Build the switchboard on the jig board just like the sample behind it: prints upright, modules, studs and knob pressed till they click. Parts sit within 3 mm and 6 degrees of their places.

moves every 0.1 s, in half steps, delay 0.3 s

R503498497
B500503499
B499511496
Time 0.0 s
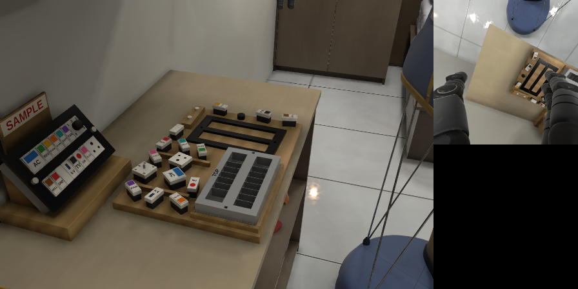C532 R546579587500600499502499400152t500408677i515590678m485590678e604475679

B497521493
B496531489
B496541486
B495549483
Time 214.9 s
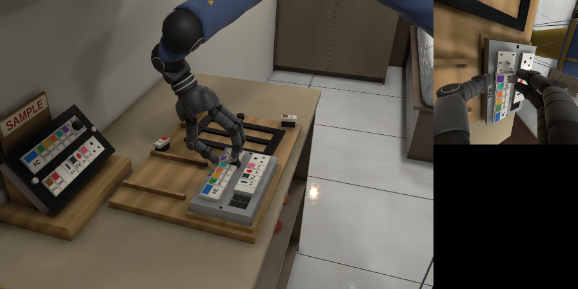C532 R502646479548585479581448475043t500464675i515530678m485529678e563531538

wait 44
R514510495
R514508495
R511504495t500503500
R510500496t500503500
R507494496
R504486499
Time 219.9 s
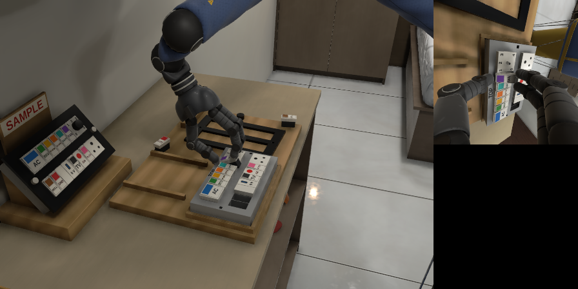C532 R502646479548585479581448475042t500464676i515529677m485528677e563531538

R501482499
R500482497t500505500i500498500m500498500
R499488499t500504500i500497500m500497500
R500494500501500501500t500501501i500499501m500500501
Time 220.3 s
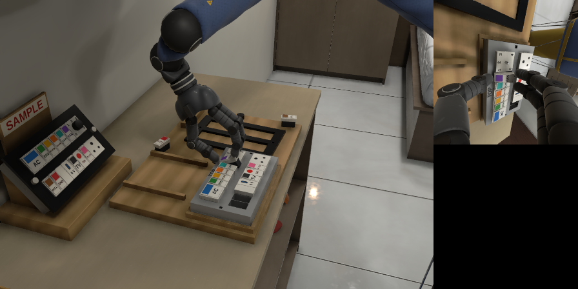C532 R503644479550584479580446475040t500465676i515529677m485528677e563530536

R504496499504500510500i500501501
R507496496508500517500t500503500i500498500m500499500
R511496495511502526500t500501500i500499500m500500499
R511498492514502531500t500504499i500497499m500498499
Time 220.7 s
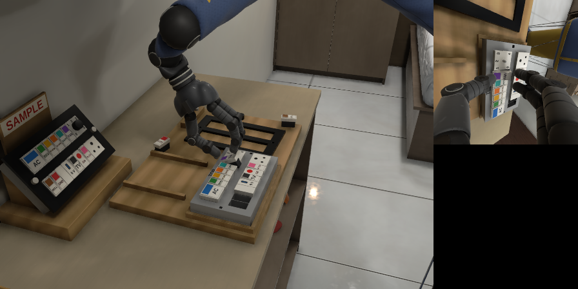C532 R502643479550584479580446475035t500469676i515527677m485526678e563529535

R513498493515502533500t500501500i500501500m500502500e530480543
R511500492515502533500e531478532
R511498492514502534500e529480527
R513498493514502531500e527482522
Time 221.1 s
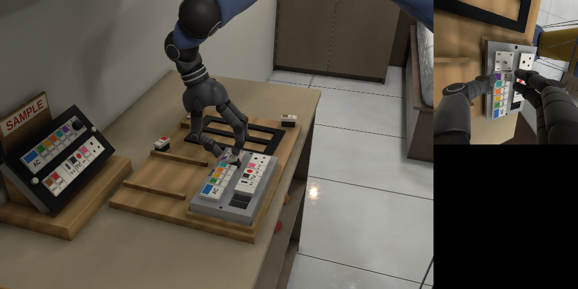C532 R504643479534593486588463471033t500470676i515526678m485526677e569526546

R509498494509502524500e518484513
R506500494507502519500
R504500496
R503498497501500504500
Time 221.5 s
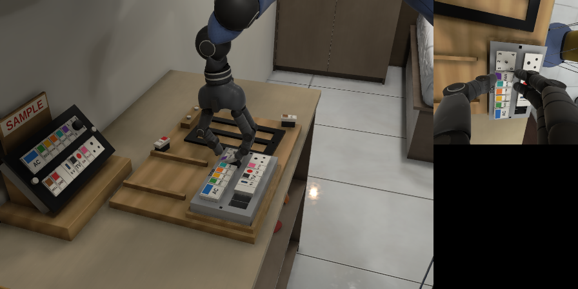C532 R505643478510599497594489467034t500471676i515527678m485527678e576521551

hold
R503498497500500500500
R503498497
hold
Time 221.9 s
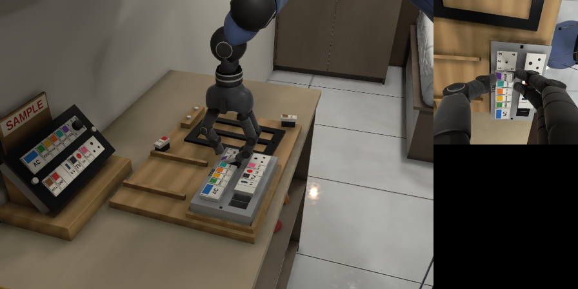C532 R506643477501600500594498466034t500471676i515527678m485527678e578519552

hold
R501488499
R501478499
R501476499500498500500
R503482497499494499500t500503500i500497500m500497500
R503490497499476496500t500502500i500499500m500499500
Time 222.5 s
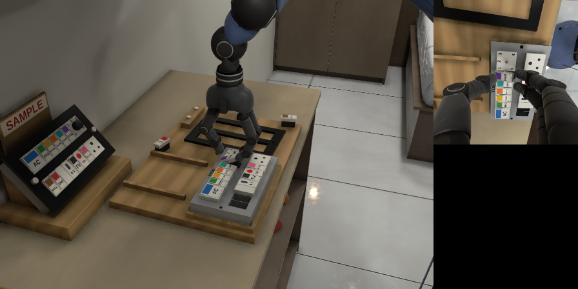C532 R506642477502600500594498466034t500471676i515527678m485527678e579518552

R504496496496456493500t500504499i500497499m500497499
R507498493492434489500t500499500i500501500m500501500e499490482
R509498494487416487500t500502500i500498500m500498500e500484472
R511498495485410487500t500499501i500501501m500501501
